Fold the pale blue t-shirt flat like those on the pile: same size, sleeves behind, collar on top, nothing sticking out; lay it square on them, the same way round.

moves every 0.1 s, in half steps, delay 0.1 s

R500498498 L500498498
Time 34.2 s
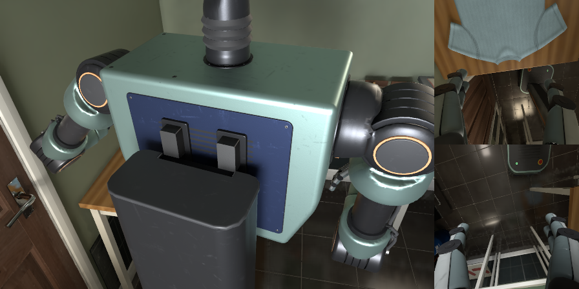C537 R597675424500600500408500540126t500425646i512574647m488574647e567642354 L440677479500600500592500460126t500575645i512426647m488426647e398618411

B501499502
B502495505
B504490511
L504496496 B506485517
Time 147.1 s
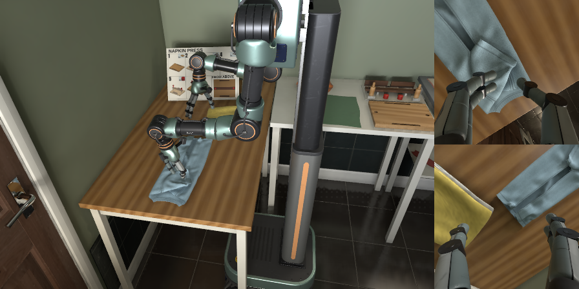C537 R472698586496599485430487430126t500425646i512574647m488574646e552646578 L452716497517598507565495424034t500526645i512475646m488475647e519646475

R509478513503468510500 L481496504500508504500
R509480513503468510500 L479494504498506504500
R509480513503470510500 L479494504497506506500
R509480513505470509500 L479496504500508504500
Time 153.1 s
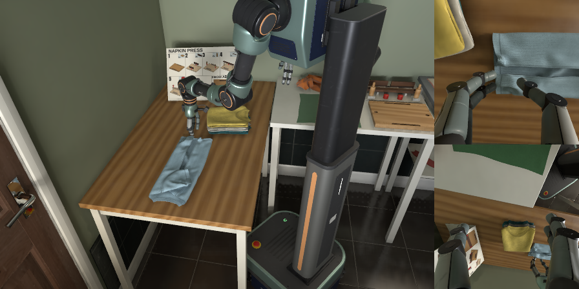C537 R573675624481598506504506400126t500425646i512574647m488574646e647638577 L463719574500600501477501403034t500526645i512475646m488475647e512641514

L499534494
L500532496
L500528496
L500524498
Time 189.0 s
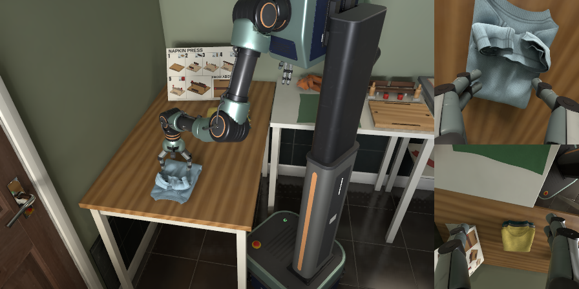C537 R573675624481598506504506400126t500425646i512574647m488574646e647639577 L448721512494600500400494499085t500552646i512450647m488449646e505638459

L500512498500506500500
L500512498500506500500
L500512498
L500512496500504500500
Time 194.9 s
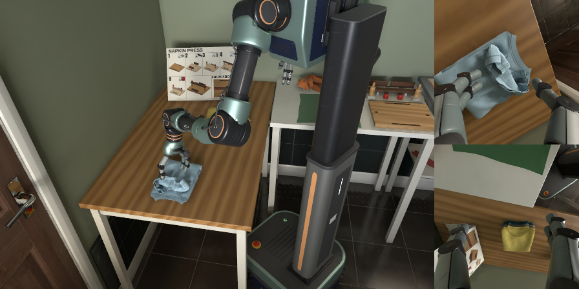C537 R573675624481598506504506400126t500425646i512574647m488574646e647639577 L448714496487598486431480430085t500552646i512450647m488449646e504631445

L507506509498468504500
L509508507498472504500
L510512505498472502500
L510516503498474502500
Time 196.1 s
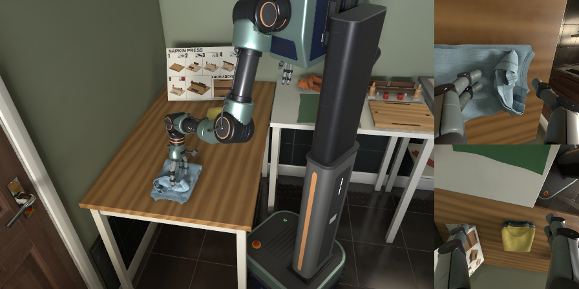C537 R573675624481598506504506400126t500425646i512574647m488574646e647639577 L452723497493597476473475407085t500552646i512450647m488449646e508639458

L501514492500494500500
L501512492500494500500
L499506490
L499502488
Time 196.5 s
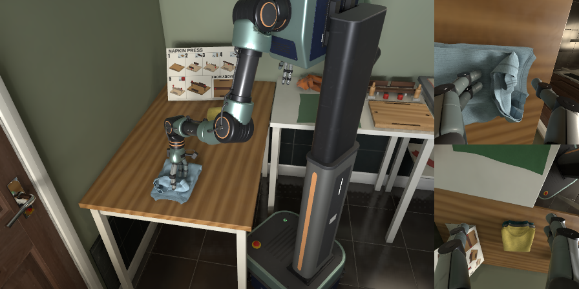C537 R573675624481598506504506400126t500425646i512574647m488574646e647639577 L452726496494597476477475406085t500552646i512450647m488449646e508639459

L500500484
L500500484
L500498484
L500498484
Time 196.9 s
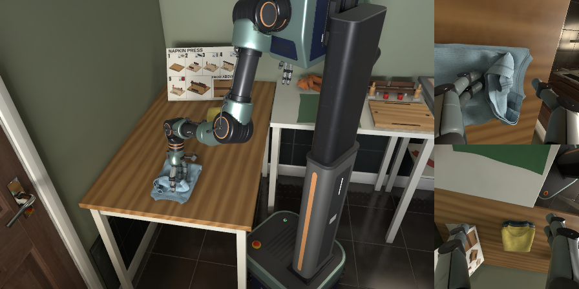C537 R573675624481598506504506400126t500425646i512574647m488574646e647639577 L451726493494597476478475406085t500552646i512450647m488449646e507638457

L500498484
L498496486
L498492484
L498490484
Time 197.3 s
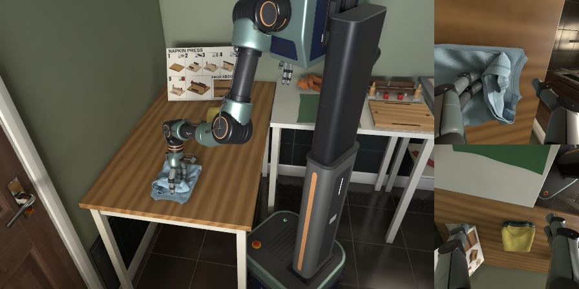C537 R573675624481598506504506400126t500425646i512574647m488574646e647639577 L451725490494597476478475406085t500552646i512449647m488449646e506636454

L500490484
L500490484
L500488484
L500488484
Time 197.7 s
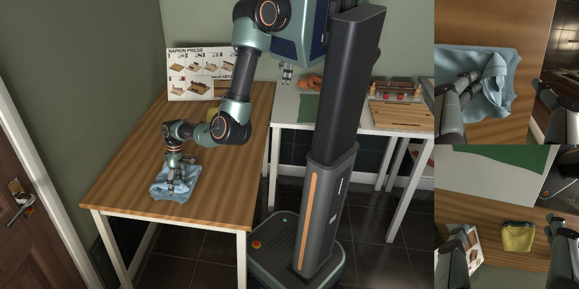C537 R573675624481598506504506400126t500425646i512574647m488574646e647639577 L450724487494597476478475406085t500552646i512449647m488449646e506635451

L498488484
L498488484
L500490484
L500492482
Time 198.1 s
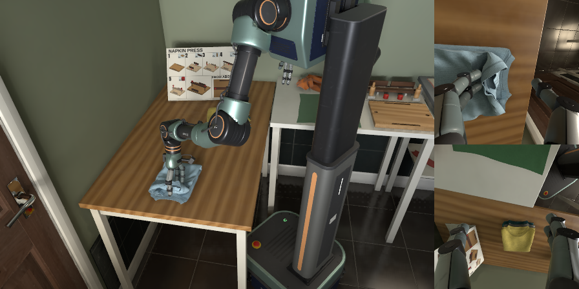C537 R573675624481598506504506400126t500425646i512574647m488574646e647639577 L450722483494597476478475406085t500552646i512449647m488449646e504632446

L498494482
L498494482
L499496488
hold
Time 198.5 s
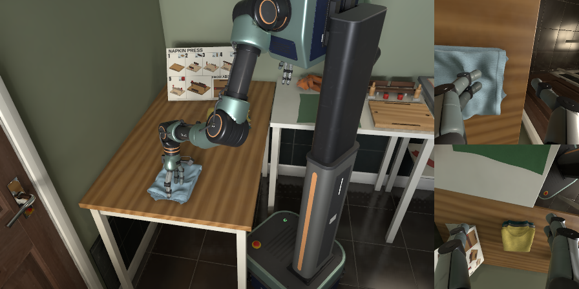C537 R573675624481598506504506400126t500425646i512574647m488574646e647639577 L449721480494597476478475406085t500552646i512449647m488449646e503630444

hold
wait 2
L501496506502500500500t500490500i500508500m500509500
L502494514504500500500t500486500i500512500m500513500
L504490523504500500500i500512500m500513500
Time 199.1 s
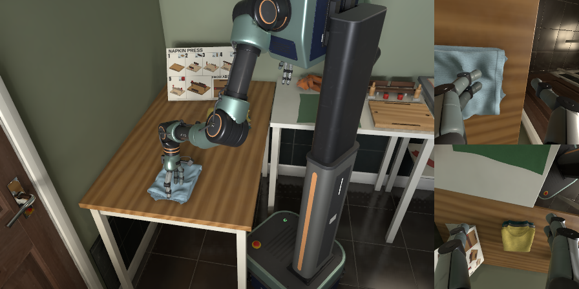C537 R573675624481598506504506400126t500425646i512574647m488574646e647639577 L449721480494597476478476406082t500550646i512451647m488450646e503629443

L503490526504500498500i500512500m500512500
L503490530506500499500i500510500m500506500
L504490533508500499500t500496500i500505500m500505500
L504490539508500499500t500495500i500504500m500504500
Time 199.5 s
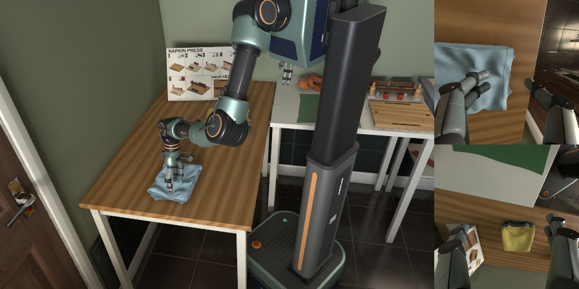C537 R573675624481598506504506400126t500425646i512574647m488574646e647639577 L449719486495598480477479405056t500539646i512465647m488465646e503630445

L504492541506500499500t500495500m500504500
L503494545506502499500t500498500m500501500
L505498547506502499500t500493499i500506499m500505500
L504500553506500499500t500497500i500502500m500502500
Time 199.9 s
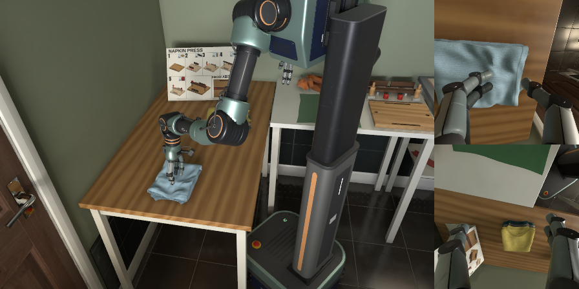C537 R573675624481598506504506400126t500425646i512574647m488574646e647639577 L450718494496599485477484404048t500534646i512469647m488469646e503633449

L504500555506500499500t500499500i500499500m500501500
L504500557506500499500i500498500m500499500
L506502557506500499500
L506504555506500499500
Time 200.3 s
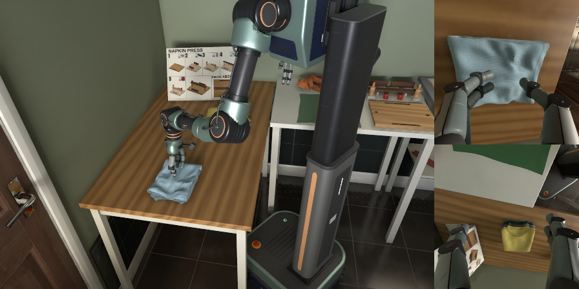C537 R573675624481598506504506400126t500425646i512574647m488574646e647639577 L450718505497599489476488404044t500531646i512470647m488470646e505637457

L506504551504500498500
L505502545504500498500
L506504541504500498500
L504506533504500500500
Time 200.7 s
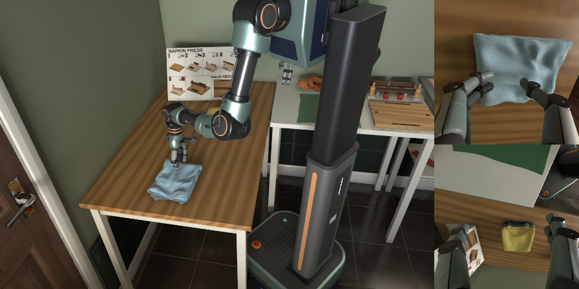C537 R573675624481598506504506400126t500425646i512574647m488574646e647639577 L451719517498600493476492403044t500531646i512470646m488470646e506642468

L505510531
L505512527502500500500
L503514525
L504514519
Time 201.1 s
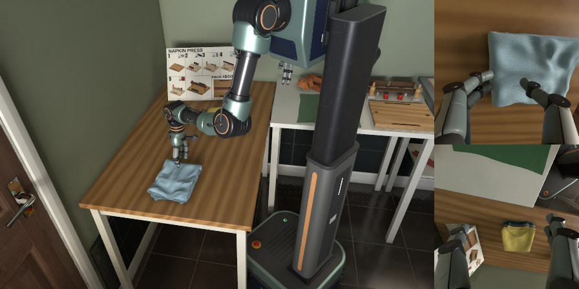C537 R573675624481598506504506400126t500425646i512574647m488574646e647639577 L452721523498600494476494403044t500531646i512470646m488470646e507643472

L504512515502500500500
L503510512
L501510508
hold
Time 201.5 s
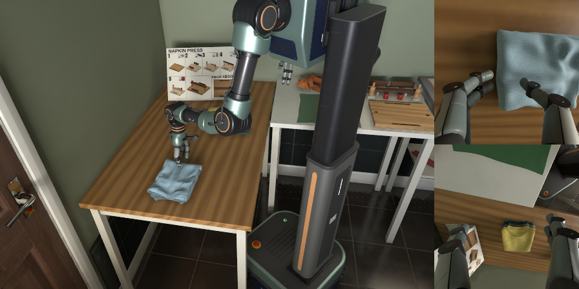C537 R573675624481598506504506400126t500425646i512574647m488574646e647639577 L452724527498600495476495403044t500531646i512470646m488470646e508644476

L502500500
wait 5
L500498498
hold
hold
hold
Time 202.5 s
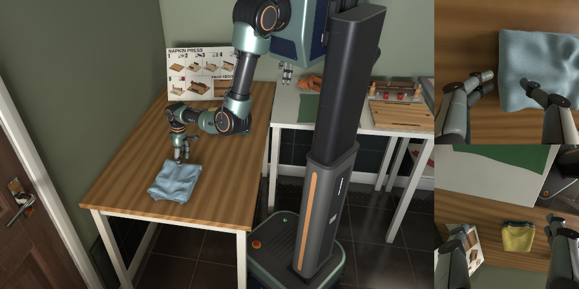C537 R573675624481598506504506400126t500425646i512574647m488574646e647639577 L452725527498600495476495403044t500531646i512470646m488470646e508644477

L500502498
L500506498
L502510496
L502510498
L502512498
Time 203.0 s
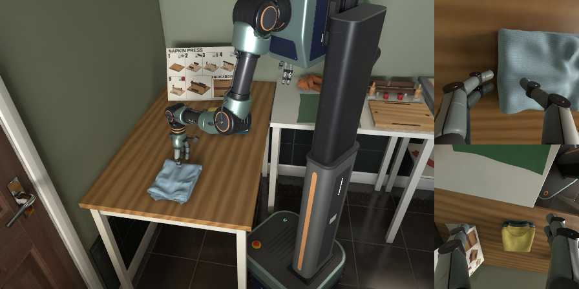C537 R573675624481598506504506400126t500425646i512574647m488574646e647639577 L452726527498600495476495403044t500531646i512470646m488470646e508644478

L500512498
L500514496
L500512496
L502510496500500498500
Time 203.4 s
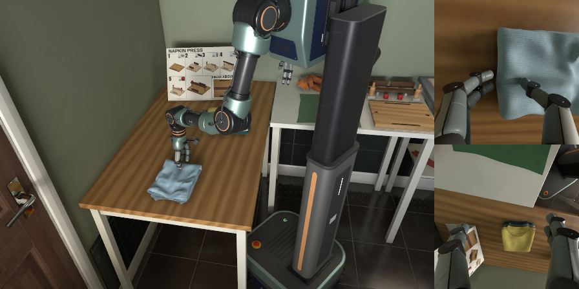C537 R573675624481598506504506400126t500425646i512574647m488574646e647639577 L452730527498600495476495403044t500531646i512470646m488470646e508644479

L502508498
L500504498
hold
hold
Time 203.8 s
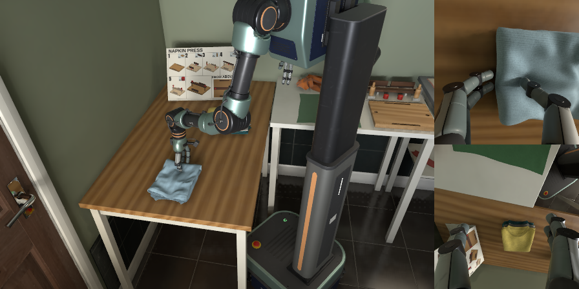C537 R573675624481598506504506400126t500425646i512574647m488574646e647639577 L453731527499600495476495403044t500531646i512470646m488470646e507644479

hold
L500502498
L500504498
L500504498
L502502498
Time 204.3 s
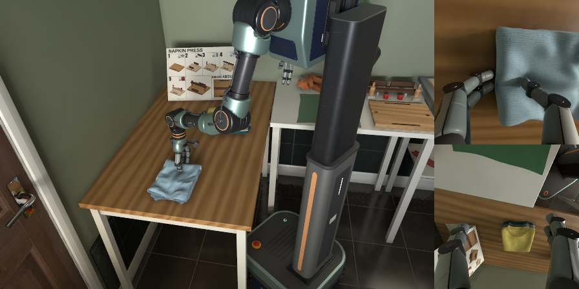C537 R573675624481598506504506400126t500425646i512574647m488574646e647639577 L452732527499600495476495403044t500531646i512470646m488470646e507644480

L502502498
hold
hold
Lt500501500
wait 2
L500502498
hold
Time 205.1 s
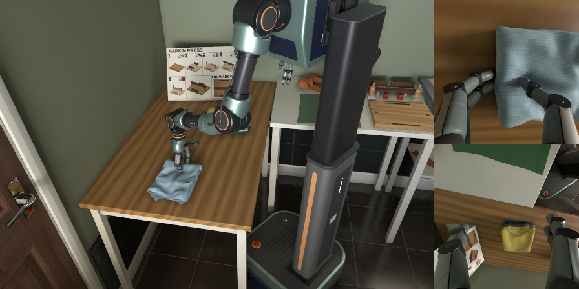C537 R573675624481598506504506400126t500425646i512574647m488574646e647639577 L452732527499600495476495403044t500531645i512470646m488470646e507644480

hold
L502502498
hold
hold
L500502498
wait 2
L502502498
hold
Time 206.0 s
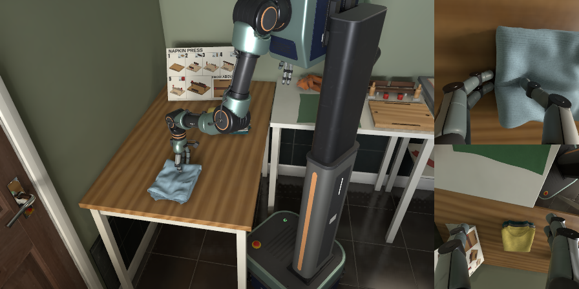C537 R573675624481598506504506400126t500425646i512574647m488574646e647639577 L452733527499600495476495403044t500531645i512470646m488470646e507644480

hold
L500502496t500496500i500505500m500505500
L501502494
L501502492t500496500
L501502494t500496500i500505500m500505500
L499502492t500496500m500505500
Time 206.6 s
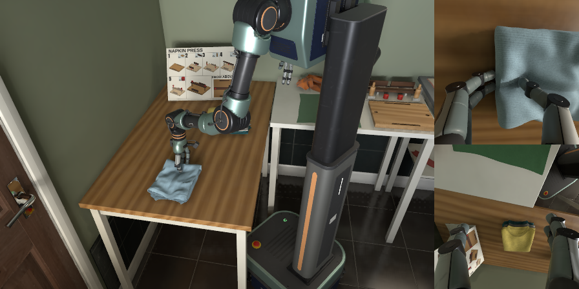C537 R573675624481598506504506400126t500425646i512574647m488574646e647639577 L452733526499600494476494403037t500528645i512474646m488474646e507644480

L499502492t500496500i500504500
L501502492t500496500i500505500m500505500
L501502492t500497501m500505500
L501502492t500497501i500505500m500505500
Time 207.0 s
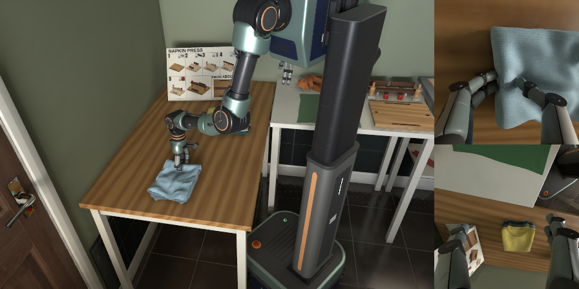C537 R573675624481598506504506400126t500425646i512574647m488574646e647639577 L452733525499600495476494403028t500524645i512478646m488479646e507644479

L501502492t500496501i500505500m500505500
L501502492t500496500i500505500m500505500
L499504492t500495500i500505500m500505500
L499504492t500495500i500505500m500505500
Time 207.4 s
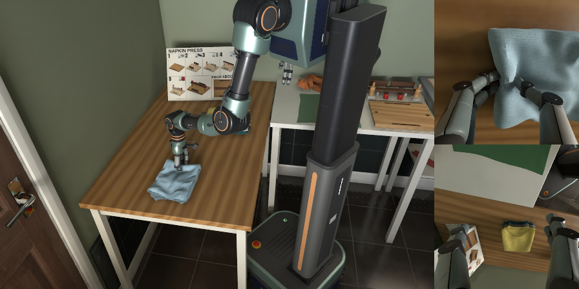C537 R573675624481598506504506400126t500425646i512574647m488574646e647639577 L452732524499600495476495403018t500519645i512484647m488485647e506643477

L501502492i500505500m500505500
L501502492t500496500i500506500m500505500
Lt500495500i500506499m500506499
Lt500495500i500507499m500506499
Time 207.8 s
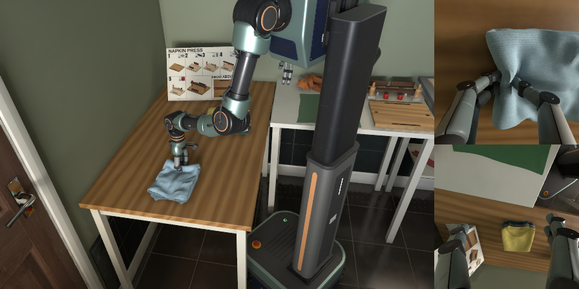C537 R573675624481598506504506400126t500425646i512574647m488574646e647639577 L451732523499600495476495403011t500516645i512486647m488488647e506643477

L502502498t500501500i500507499m500506499
Lt500501500i500507499m500506500
Li500508499m500506500
L500502496i500508499m500507500
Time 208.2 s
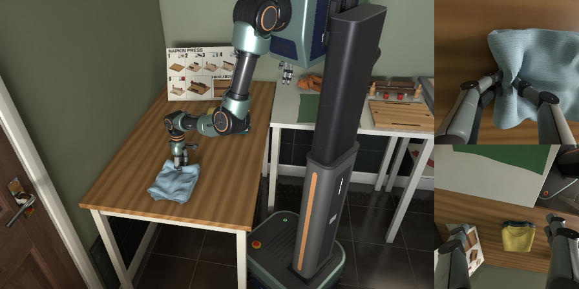C537 R573675624481598506504506400126t500425646i512574647m488574646e647639577 L451732523499600495476495403008t500516646i512490648m488493648e506643476

Li500508499m500507499
Lt500497499i500505498m500504498
Lt500489496i500510495m500509495
Lt500481492i500516492m500515492
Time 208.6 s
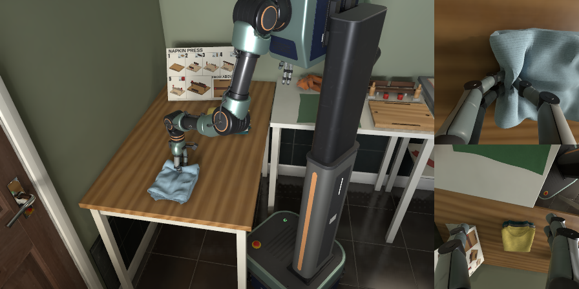C537 R573675624481598506504506400126t500425646i512574647m488574646e647639577 L451732523499600495476495403004t500516646i512494648m488497647e506643476

Lt500476489i500519490m500518490
Lt500479490
L502502498
hold
Lm500516492
L500498498
L500496498
L502494496
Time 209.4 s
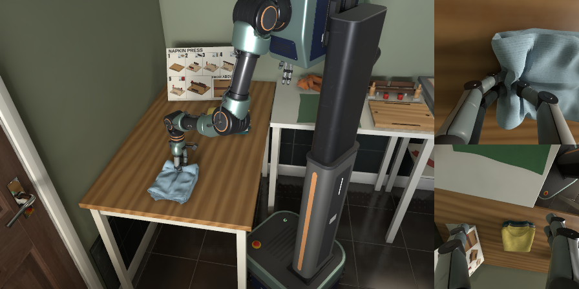C537 R573675624481598506504506400126t500425646i512574647m488574646e647639577 L451732523499600495476495403000t500513645i512495647m488499646e506643476

L502490496
L502486498
L502486498
L502484498
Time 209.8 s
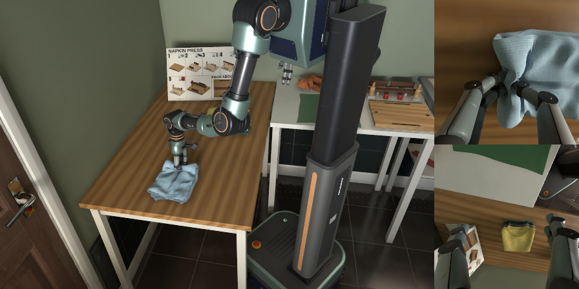C537 R573675624481598506504506400126t500425646i512574647m488574646e647639577 L451730522499600495476495403000t500513645i512495647m488499646e506643475

L500482498
L500480500
L500480498
L502478498
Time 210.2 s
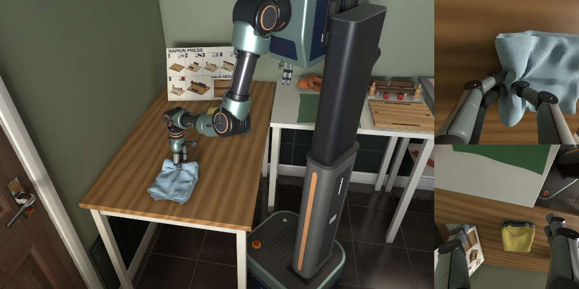C537 R573675624481598506504506400126t500425646i512574647m488574646e647639577 L451727522499600495476495403000t500513645i512495647m488499646e507643473

L502476498
L502476500
L502476498
L502474498
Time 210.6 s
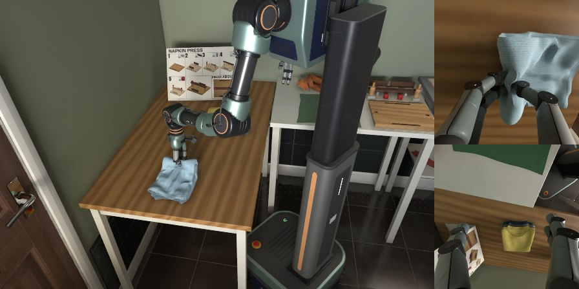C537 R573675624481598506504506400126t500425646i512574647m488574646e647639577 L452723522499600495476495403000t500513645i512495647m488499646e507642471

L502474498
L500472500
L500472500500502500500
L502472500
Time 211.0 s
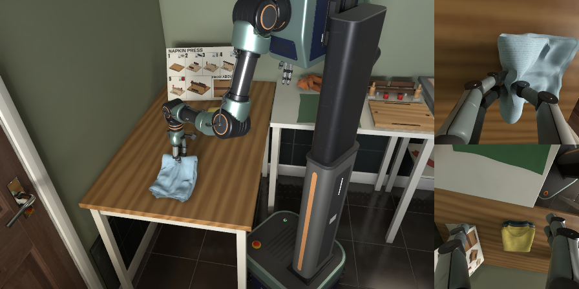C537 R573675624481598506504506400126t500425646i512574647m488574646e647639577 L452718522499600495476495403000t500513645i512495647m488499646e506642469

L504472498
L504470498502500500500
L502472498
L502472498
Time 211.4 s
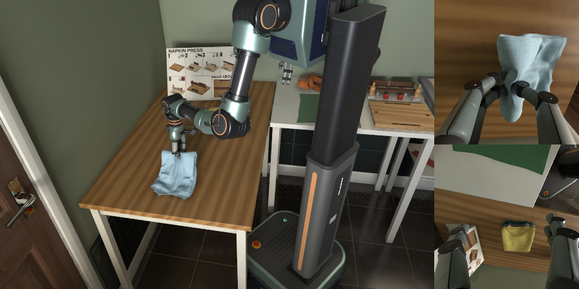C537 R573675624481598506504506400126t500425646i512574647m488574646e647639577 L452712522499600496475495403000t500513645i512495647m488499646e506641467

L502472500
L504472500
L502472500500502500500
L502472500
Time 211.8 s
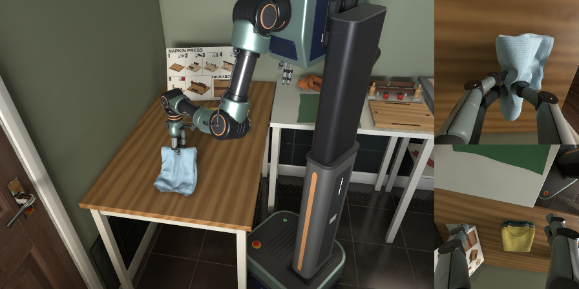C537 R573675624481598506504506400126t500425646i512574647m488574646e647639577 L452707522499600496475496403000t500513645i512495647m488499646e505640465

L502474500
L504476500
L504478498
L502480500502500500500
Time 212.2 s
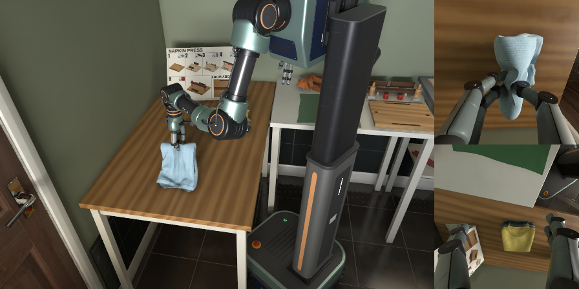C537 R573675624481598506504506400126t500425646i512574647m488574646e647639577 L452701523499600496475496403000t500513645i512495647m488499646e503639463

L502482500
L502484498
hold
hold
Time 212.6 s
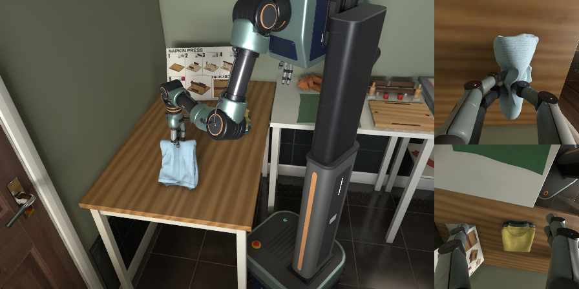C537 R573675624481598506504506400126t500425646i512574647m488574646e647639577 L452698523499600497475497403000t500513645i512495647m488499646e502639462

hold
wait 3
R502498498500498500500 L502494500
L502488500500502500500
R500498500500496500500 L502484498502502500500
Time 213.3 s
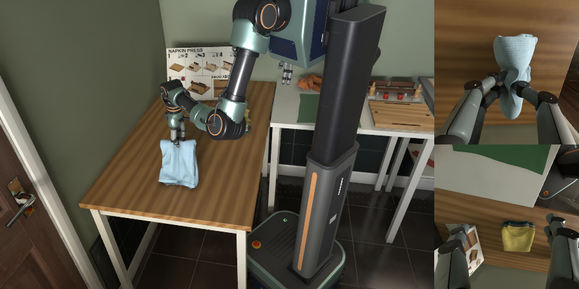C537 R573675624481598505504506400126t500425646i512574647m488574646e647639577 L453698523499600497475496403000t500513645i512495647m488499646e502639462

R500498500500494500500 L502482498502502498500
R500498500500494500500 L502482498502502498500
R502498500500494500500 L502478500
R500498500500494500500 L504476500502502500500
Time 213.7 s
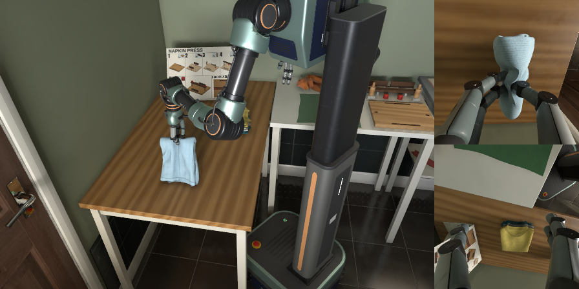C537 R572675624481598505508506400126t500425646i512574647m488574646e647639578 L453695523500600498473498404000t500513645i512495647m488499646e501638461

R500496500500492500500 L504476500502504500500
R500496500500492500500 L506474501502504498500
R502498500500492500500 L506472501504504498500
R500498500500490502500 L506472503
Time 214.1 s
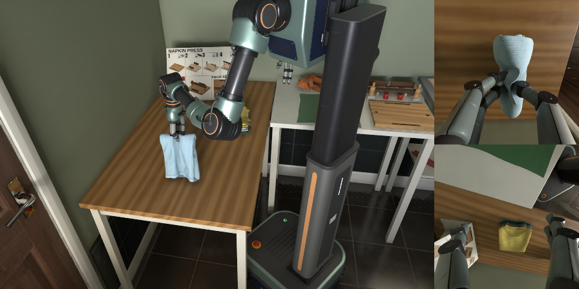C537 R572675624481598504513506401126t500425646i512574647m488574646e646639579 L453690523500600499471499404000t500513645i512495647m488499646e499636459

R500498500500490502500 L506472503502502498500
R500496500500490500500 L506472505504504498500
R500496500500490500500 L508472505504504498500
R498496500500488500500 L510472503504506498500
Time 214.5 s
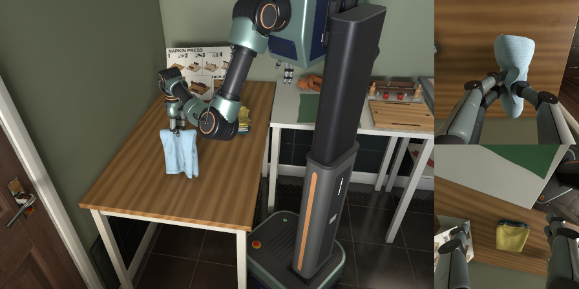C537 R572674625480598502520506402126t500425646i512574647m488574646e647638580 L454685524501600502469502405000t500513645i512495647m488499646e496634457

R500498500502488500500 L510470505504508496500
R500498502502490500500 L511472505506508497500
R500498502500490500500 L513472507508510497500
R500496502500488500500 L517472508508510497500
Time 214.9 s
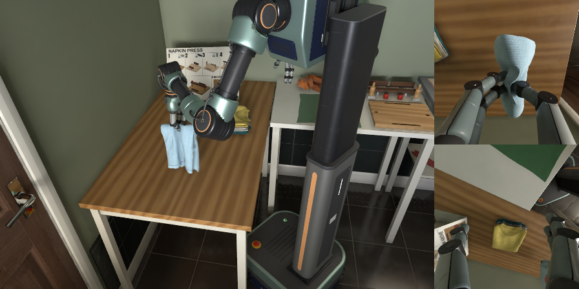C537 R571674625480598501527507404126t500425646i512574647m488574646e646638581 L456679526502600505465506407000t500513645i512495647m488499646e493632455

R500496500500488500500 L517470510508512497500
R500496500500488500500 L519474510507512495500
R498498500500488500500 L521476510507512495500
R498498502500488500500 L523476513508512497500
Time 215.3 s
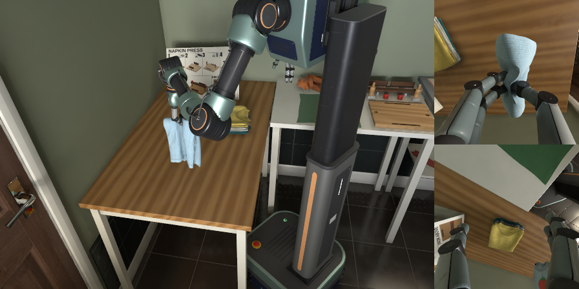C537 R571674625480598499535506407126t500425646i512574647m488574646e645638582 L459674528506599510457512410000t500513645i512495647m488499646e491629452

R498498502500488500500 L525478513508510497500
R500496500500488500500 L523480511508510497500
R500496500500490500500 L523482513509512495500
R500496502500490500500 L523484513507512495500
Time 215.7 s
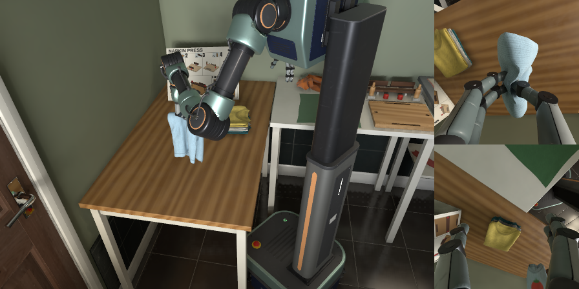C537 R570674626480598497543506410126t500425646i512574647m488574646e644639583 L464670531509598515451518415000t500513645i512495647m488499646e490628451

R500498502500488502500 L523486515507510495500
R500498502500488502500 L525488515507510495500
R500498500500490500500 L523488513507510495500
R500496500500492500500 L523488513507510495500
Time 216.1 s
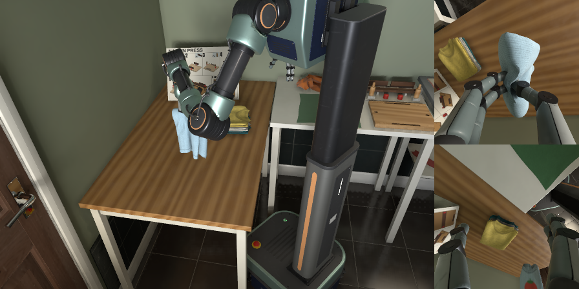C537 R570673626480598496550506414126t500425646i512574647m488574646e644638585 L468667534514597519445524420000t500513645i512495647m488499646e491629452

R500496500500492500500 L523490513506508497500
R500498500500492500500 L523492513506508497500
R500498500500492500500 L521492512504508496500
R500498500500492500500 L521492512504508496500
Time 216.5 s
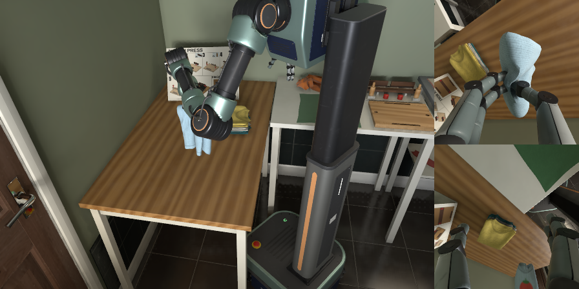C537 R569673626481598495555506417126t500425646i512574647m488574646e643639585 L472665537518596522441528424000t500513645i512495647m488499646e492631454

R500498500500492500500 L519494510504506496500
R500498500500494500500 L517496510504506496500
R500496500500494500500 L515496508504506496500
L513496505
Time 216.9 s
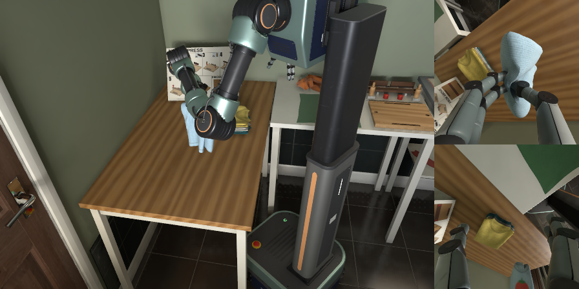C537 R569673627481598493560506420126t500425646i512574647m488574646e641639586 L476664540521595524438532428000t500513645i512495647m488499646e495634456

R500498498500496500500 L512498503502504498500
L508498503
L504498500
hold
